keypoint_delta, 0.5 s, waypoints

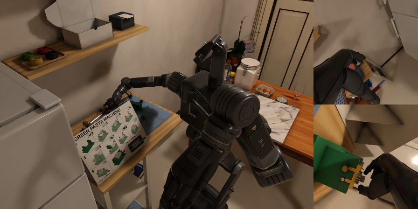R -361 943 1211, -88 38 -28, 31 1 -95, 17, tips 15 24 124, 15 69 126, 6 44 74, -10 40 66, -21 39 59. L 58 468 296, 0 100 0, 77 0 63, 96, tips 15 12 123, 21 -106 124, 4 -106 125, -13 -107 122, -28 -104 102. Base. Camera 1090, -1 61 79, 100 2 0

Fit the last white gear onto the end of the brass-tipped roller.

R500500500504500487495499513t500508500i501488500m500500500r500500499l500500500 L500500500 B500500500
